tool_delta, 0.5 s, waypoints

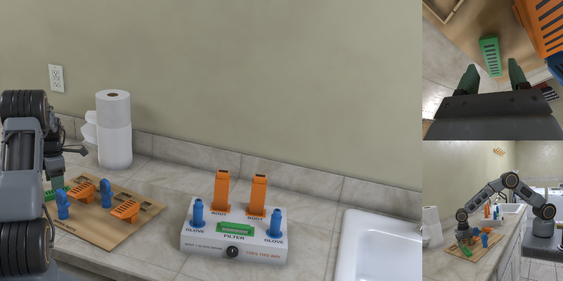R -473 740 1197, 1 100 0, 56 0 -83, 57. Base. Camera 809, 3 42 90, 100 -6 0

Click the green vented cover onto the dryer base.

R498499543501500501500 B500500500
